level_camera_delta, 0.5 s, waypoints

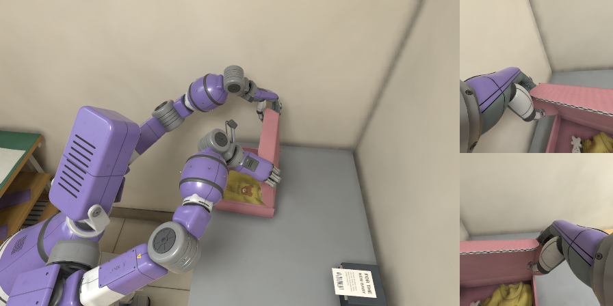R 124 764 605, 36 87 34, 82 -12 -56, 34, tips 15 23 125, 22 71 125, 4 71 125, -13 71 122. L 155 760 861, 20 97 -13, -86 11 -50, 35, tips 15 -22 124, 22 -72 126, 4 -72 125, -12 -72 121. Base. Camera 1002, 1 74 67, 100 -1 0

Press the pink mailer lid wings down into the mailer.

R497501511500499498499t500501500i499499500m500500500r500500500 L497501493500501498499t500501500i499502499m500501500r500499500 B500500500
